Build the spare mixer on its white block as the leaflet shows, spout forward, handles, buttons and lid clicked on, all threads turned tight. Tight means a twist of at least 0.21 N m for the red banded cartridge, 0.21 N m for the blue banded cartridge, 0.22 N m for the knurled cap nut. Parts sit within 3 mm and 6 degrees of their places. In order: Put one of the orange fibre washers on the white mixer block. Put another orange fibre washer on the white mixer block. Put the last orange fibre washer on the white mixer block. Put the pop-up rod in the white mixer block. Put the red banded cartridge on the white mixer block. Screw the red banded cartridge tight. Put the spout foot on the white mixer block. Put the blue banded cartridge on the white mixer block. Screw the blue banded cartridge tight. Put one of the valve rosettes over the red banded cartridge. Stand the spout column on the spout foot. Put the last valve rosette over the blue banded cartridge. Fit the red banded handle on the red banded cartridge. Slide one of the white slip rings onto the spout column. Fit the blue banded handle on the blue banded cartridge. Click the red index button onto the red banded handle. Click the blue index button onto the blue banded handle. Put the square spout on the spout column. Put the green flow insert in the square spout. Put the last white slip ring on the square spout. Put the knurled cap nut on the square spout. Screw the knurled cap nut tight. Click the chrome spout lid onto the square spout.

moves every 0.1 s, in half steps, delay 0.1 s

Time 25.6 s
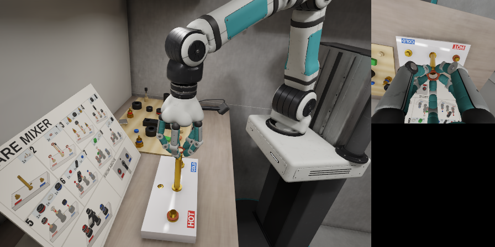C528 R500581365500600500422500438024t500480646i519494646m512517646r488516647l481493646e581484418

hold
Ri489505494r508489493l510505495
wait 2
R503504504
R502510505
R502512505
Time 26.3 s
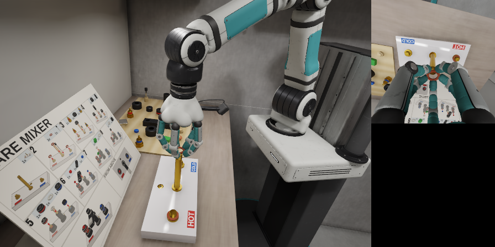C528 R500582365500600500422500438024t500480646i519494646m512517646r488517647l480494646e580484418

R501514503
R501518503
R503524504
R503536504
R502550501
